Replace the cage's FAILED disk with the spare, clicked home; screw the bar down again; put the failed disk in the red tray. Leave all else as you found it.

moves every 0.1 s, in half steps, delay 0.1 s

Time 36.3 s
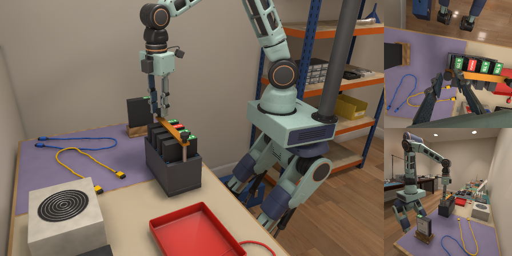C526 R476590467500600500561500421034e545490513

R501500498500614500500e507496485
R500500500500616500500
R500500500501616503500
R500500500501616503500
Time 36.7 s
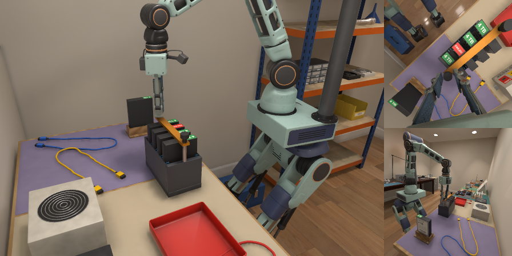C526 R476590467500600500489500401034e546490510

R500500500499614502500
R499500502499614502500
R500500500500616500500
R501500498500616500500e504500490
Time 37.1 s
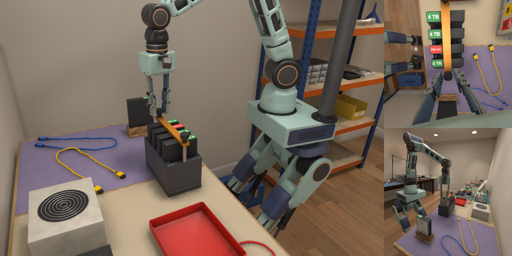C526 R476590467500600500417500444034e548489506

R500500500502614501500
R501500503501614503500
R500500500501614503500
R500500500499606502500
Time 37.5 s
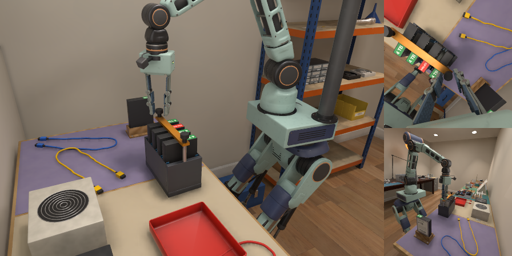C526 R476590467500600500404500528034e549489503

R500500500500566500500
R500500500500524500500
hold
hold
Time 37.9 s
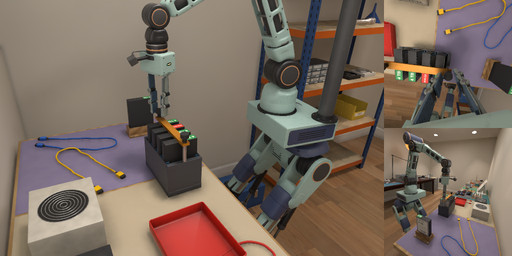C526 R476590467500600500423500564034e550488502

R500500500500500500466
hold
hold
hold
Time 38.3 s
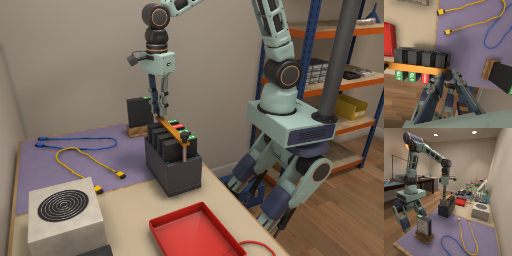C526 R476590467500600500423500564024e550488502

hold
hold
R502500501500492500500
R502500501501450498500
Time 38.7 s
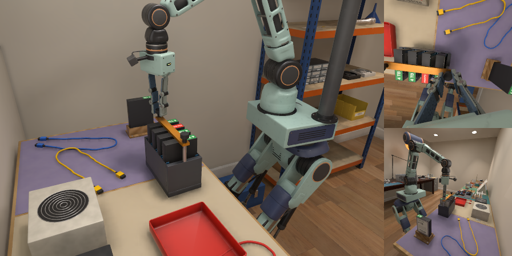C526 R476590467500600500422500563023e550488502

R503500499501408498500
R502500501501390498500e492502516
R500500500501386498500
R500500500501384498500
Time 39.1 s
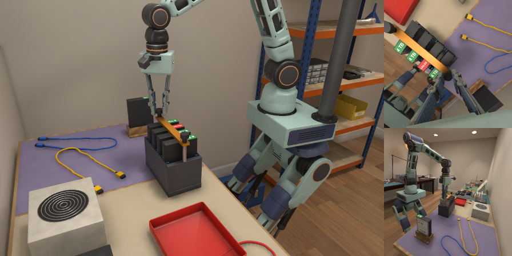C526 R476590467499600500400499501023e550488504

R500500500501384498500
R500500500502386497500
R500500500502384497500
R500498500502386497500e485504519
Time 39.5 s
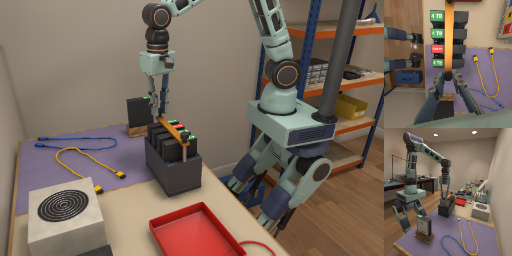C526 R476590467499600500435499424023e549489507

R500498500502384497500
R500498500502386497500
R501498498502386497500
R501498498501384498500
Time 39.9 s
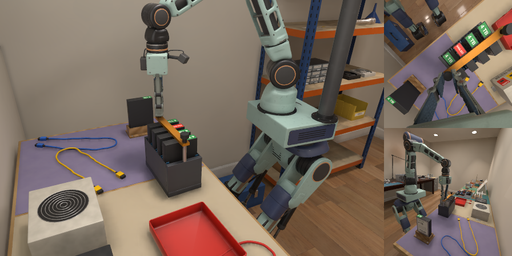C526 R476590467500600499517499401023e546489511

R501498498501384498500e486508522
R501498498501386498500
R501498498501386498500
R501498498501384498500
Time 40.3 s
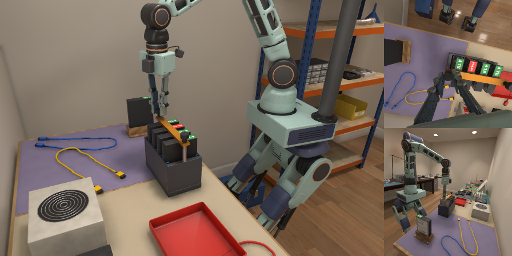C526 R476590467500600500587500450023e544491515

R501498498501386498500e480514528
R501500498499386497500
R501500498499384497500
R502500497500386496500
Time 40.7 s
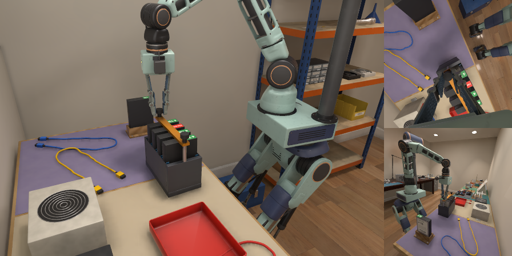C526 R476590467499600500594501534023e541493521

R502500497500386496500
R502500497500384496500e470526536
R502500497500392496500
R502500497500434496500
